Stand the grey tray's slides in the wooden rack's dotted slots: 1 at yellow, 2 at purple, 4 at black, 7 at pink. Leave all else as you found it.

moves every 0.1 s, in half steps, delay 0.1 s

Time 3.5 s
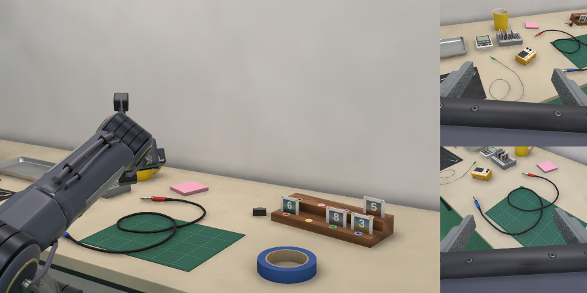C516 R451590529484544588598494520110e432580406 L331591596581531549551502414110e302552494

hold
R500496500 L500494500
R500484500e500484500 L500484500e500484500
R500468500e500466500 L500468500e500466500
R500456500e500456500 L500456500e500456500
R500448500e499454502 L500448500e501458498
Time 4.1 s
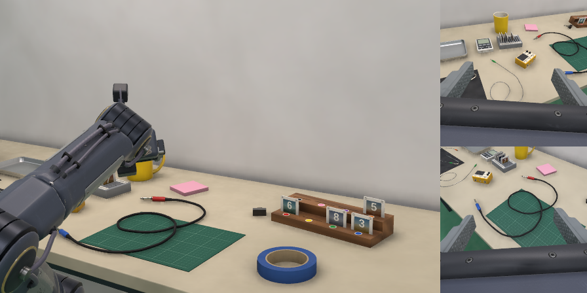C516 R451585529484544588598494520110e432576406 L331585596581531550551502414110e302548494

R501450498e499458502 L501450498e502460496
R500456500e500460500 L501456498e501460498
R500460500e500460500 L500460500e500460500
R500462500e500462500 L500462500e499462502
R500462500e500462500 L502462501e500462500
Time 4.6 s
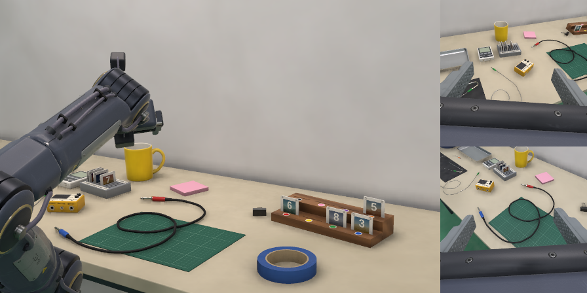C516 R451573529484544588598494520110e432565406 L331573596581531549551502414110e302537494

R500462500e500462500 L502462501e500460500
R500466500e501462498 L500466500e499460502
R503472499e502464496 L500472500e498460504
R501486498e501478498 L500486500e499476502
R500496500
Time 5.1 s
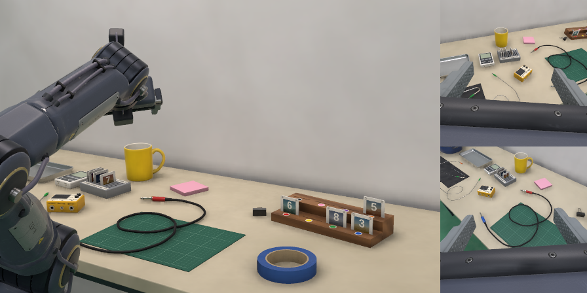C516 R451564529484544588598494520110e432554406 L331564596581531549551502414110e302526494

hold
R500498500
hold
hold
B505505502
B515515505
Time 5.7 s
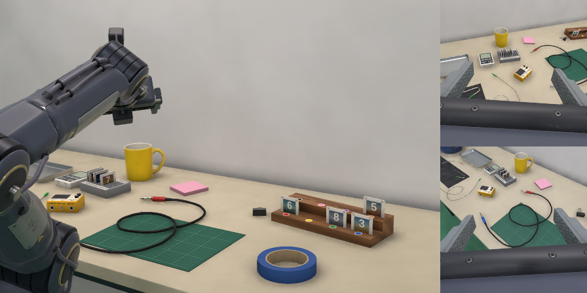C516 R451564529484544588598494520110e432553406 L331564596581531549551502414110e302525494

B525526509
B532533511
B534535512
B530531511
B523523508
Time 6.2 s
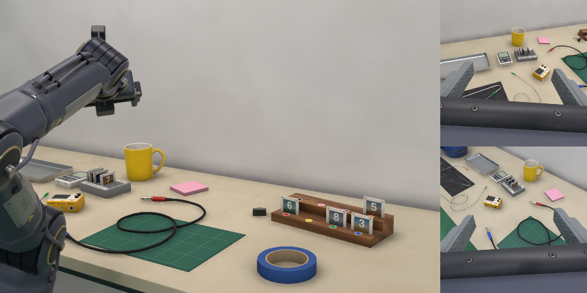C516 R438564551481544588597494524110e425553424 L315564614579531552555502416110e292525509

B511511504
hold
hold
hold
hold
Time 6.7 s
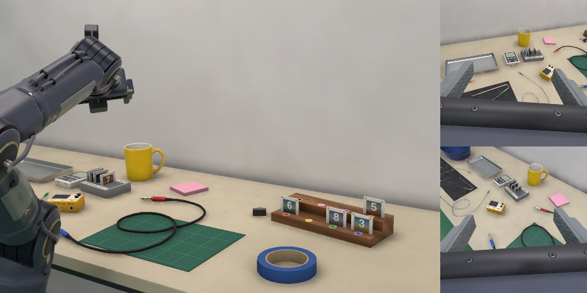C516 R434564556480544588597494525110e421553433 L311564618579531553555503417110e287525515

hold
hold
R497508512498498499460
R494516530496496498460
R489526552496492498460
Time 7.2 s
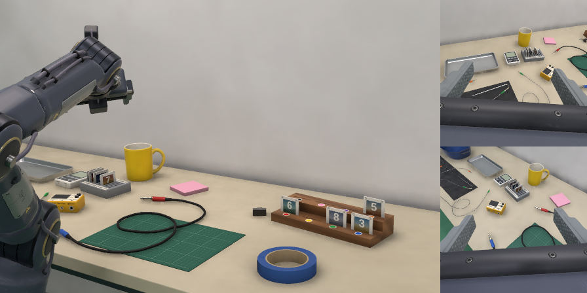C516 R433565559479545587596494526110e422553434 L311564618579531553555502417110e287525515

R485536567494488498500
R483542577493488497466
R482546586493486497500
R481546587493486497500
R481546587493486497500
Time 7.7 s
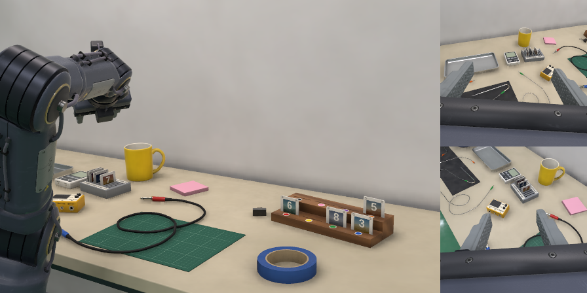C516 R429576579470551581592494538062e434539452 L311564618579531553555502417110e287525515

R481548587493486497500
R481546587493486497500
R482546586493486497500
R482546586493486497500
R483546588493486497500
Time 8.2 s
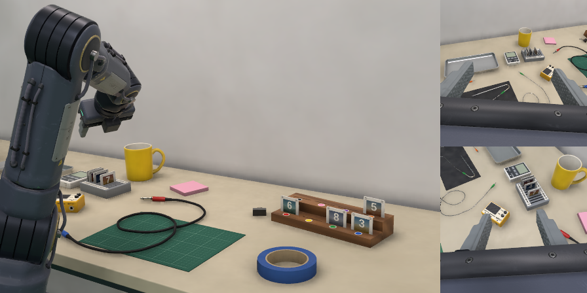C516 R424589603461558571586495551062e439527485 L311564618579531553555502417110e287525515

R482546586493486497500
R482546586493486497500
R482544584493488497500
R482544584493486497500
R482544584494486498500
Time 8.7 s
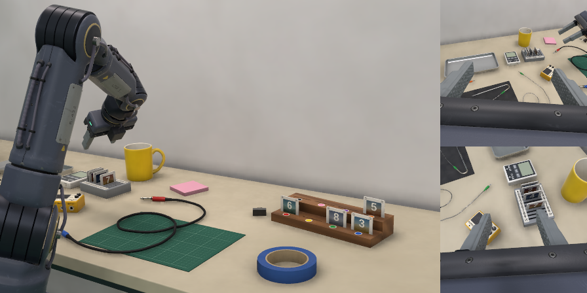C516 R419603627455565561578497562062e432527521 L311564618579531553555502417110e287525515

R482546586494486498500e476546609
R482544586493486497500e476554605
R483540577493488495500
R487536568494490498500
R491524548496492498500
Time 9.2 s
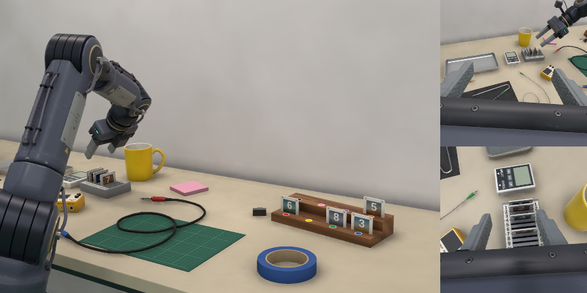C516 R414615650449571549569499572062e427541549 L311564618579531553555502417110e287525515

R496516531
R498506514500498500500
hold
hold
hold
hold
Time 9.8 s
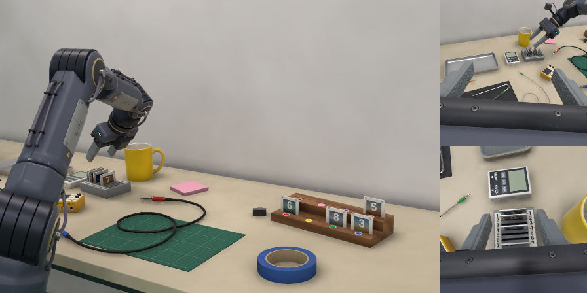C516 R413618657448572546567500575062e426548558 L311564618579531553555502417110e287525515

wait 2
R500496496
hold
R501498498
hold
R500500500
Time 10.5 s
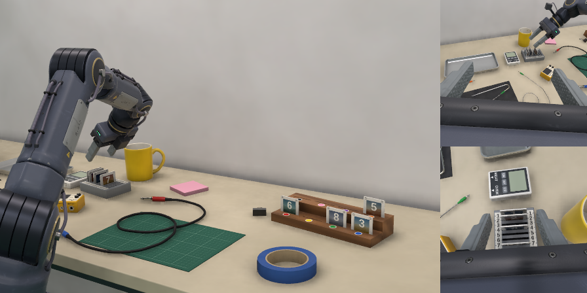C516 R413618656448572546567500575062e426548558 L311564618579531553555502417110e287525515

R491504505
R483512510
R473520517
R470524520
R476524516
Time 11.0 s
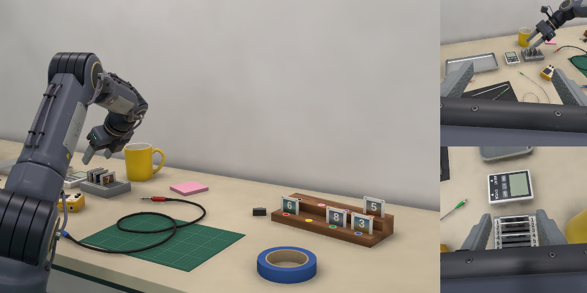C516 R408622660448572546566501575062e425550560 L311564618579531553555502417110e287525515

R488524508
R497520501
R501518498
R501512498
R501506498
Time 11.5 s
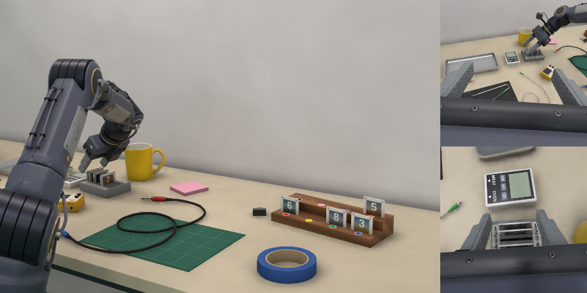C516 R406628662448572546567500575062e423554564 L311564618579531553555502417110e287525515

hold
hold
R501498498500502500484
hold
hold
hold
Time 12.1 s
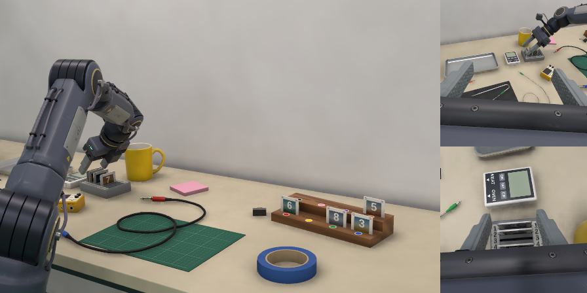C516 R406628662448572546567500574062e423554564 L311564618579531553555502417110e287525515

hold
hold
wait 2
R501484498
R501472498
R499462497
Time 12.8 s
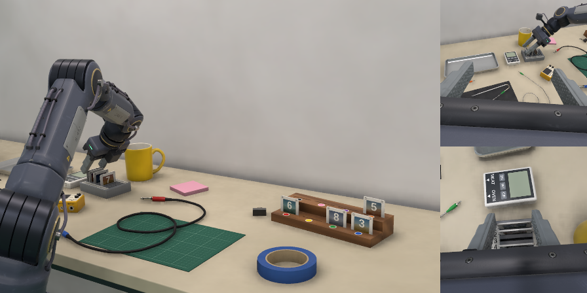C516 R406627662448572547567501574050e423554563 L311564618579531553555502417110e287525515

R499460497
R503442499
R507428494
R525426482500506500500
R549436471500516500500
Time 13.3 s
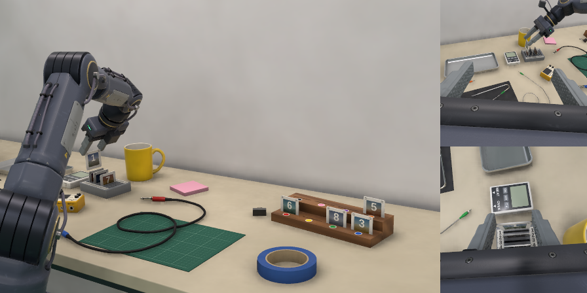C516 R406613661448572547567500574050e422549560 L311564618579531553555502417110e287525515

R572464456500524500500
R586488449500528500500
R594498446500530500500
R595500444500530500500e514470450
R592502445500530500500
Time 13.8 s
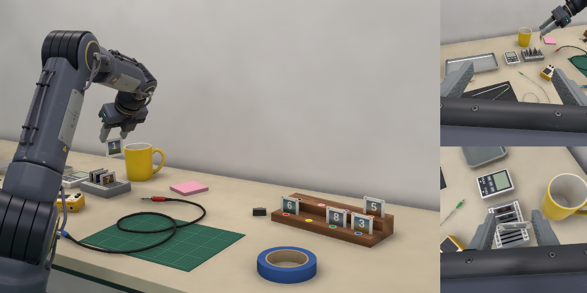C516 R426605650460572557582500557050e427538546 L311564618579531553555502417110e287525515

R590500444499528497500
R592500445498528499500
R595500444500530500500
R593502443500530500500
R591502443500530500500
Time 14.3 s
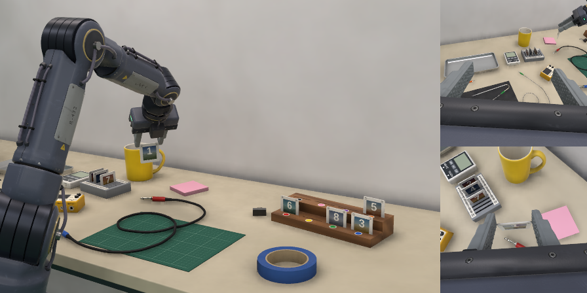C516 R451605635477572566595500532050e432532533 L311564618579531553555502417110e287525515

R592500445500530500500
R592500445498530499500
R593500443498530499500
R594500442501530498500
R591502443501530498500
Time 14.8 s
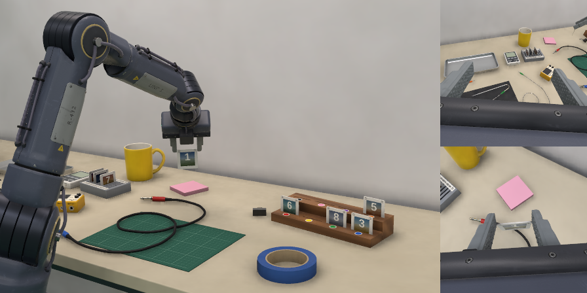C516 R477606620497572569600500504050e435529523 L311564618579531553555502417110e287525515

R591500443500528500500
R594500442500530500500
R591500443500530500500
R592500441500530500500
R592500441500530500500
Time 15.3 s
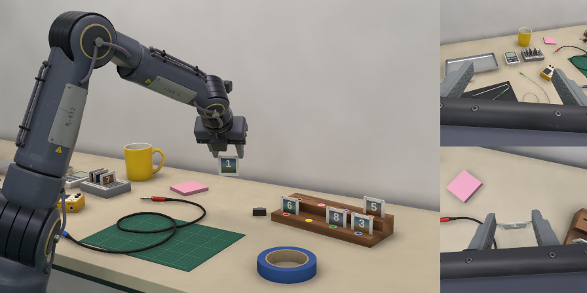C516 R502606604517572568597500476050e439529519 L311564618579531553555502417110e287525515

R589500442500530500500
R592500441499530497500
R592500441499530497500
R590500440500530500500
R582500443500528500500
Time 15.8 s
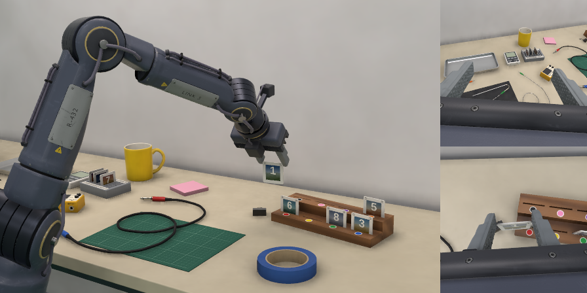C516 R528607588535572560586500450050e443532522 L311564618579531553555502417110e287525515

R573500450500524500500e518518525
R555498462501518498500e515514521
R534498475501512498500
R514498486
R504498495
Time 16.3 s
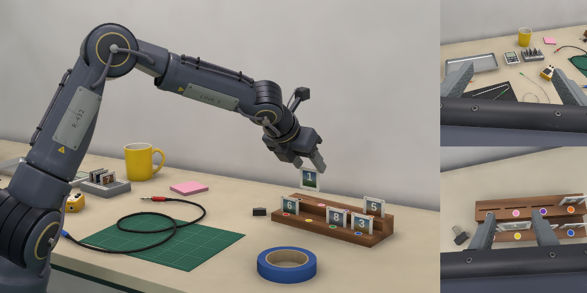C516 R545607577546572552575500434050e448536527 L311564618579531553555502417110e287525515

hold
hold
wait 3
R496498498
hold
hold
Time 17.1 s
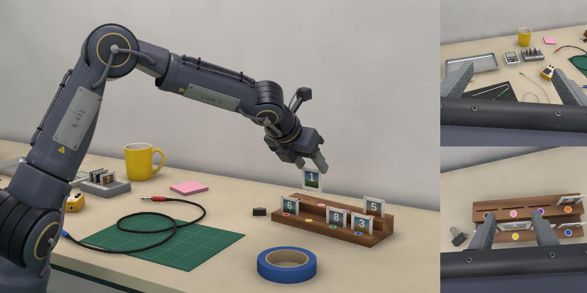C516 R546607576547572552574500433050e448536527 L311564618579531553555502417110e287525515

hold
R500512500
R501528503
R502546505
R501552507
R500546504501502503500
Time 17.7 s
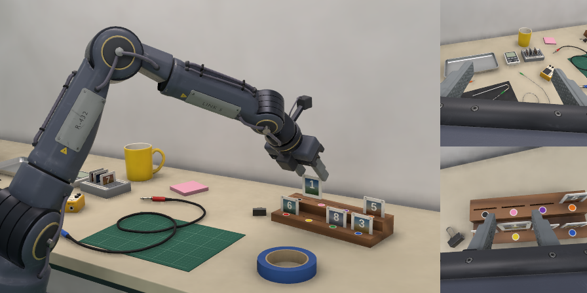C516 R546613577546572552574500433050e450538529 L311564618579531553555502417110e287525515

R501536503
R499528502500500500500
R499522497
hold
R499502497
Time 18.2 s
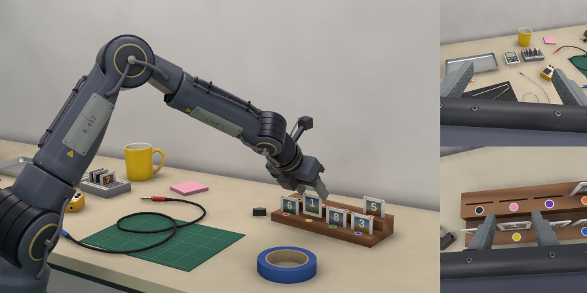C516 R546623579546572551574501433050e454541530 L311564618579531553555502417110e287525515

hold
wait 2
R500498500
R499500502
R497504501
R498506499
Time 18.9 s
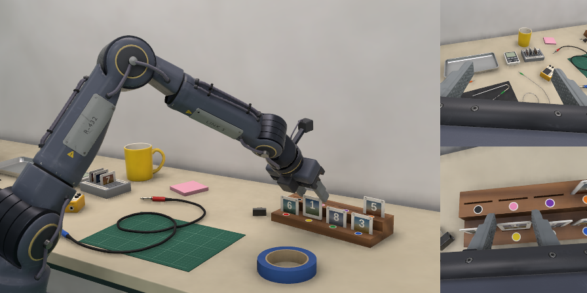C516 R547624579546572551574501433050e454542531 L311564618579531553555502417110e287525515

R499506497
R499508497
R499508497
R500508500
R498506499
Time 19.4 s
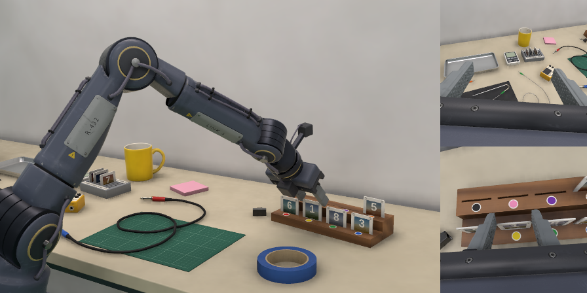C516 R546627579546572551574501433050e455542531 L311564618579531553555502417110e287525515

R498502499500500500510
R499498497500500500503
hold
hold
hold
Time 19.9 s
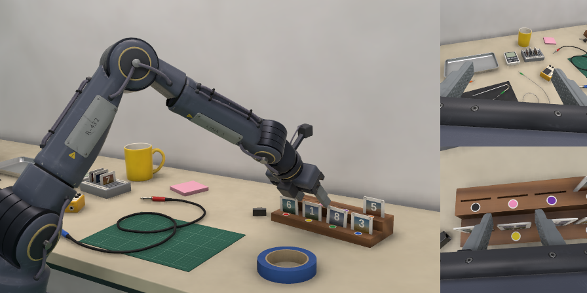C516 R546627579546572551574500433058e456543531 L311564618579531553555502417110e287525515

hold
hold
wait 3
R499492497
R499486497
R500476500
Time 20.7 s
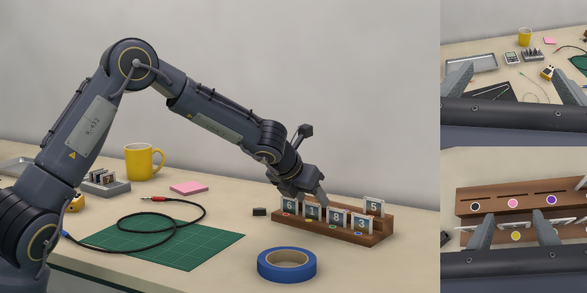C516 R547627579546572551574500433053e456543531 L311564618579531553555502417110e287525515

R497468501500500500510
R490452504500498500500
R476444512500494500500
R449458529503484499500
R424482546503474499500
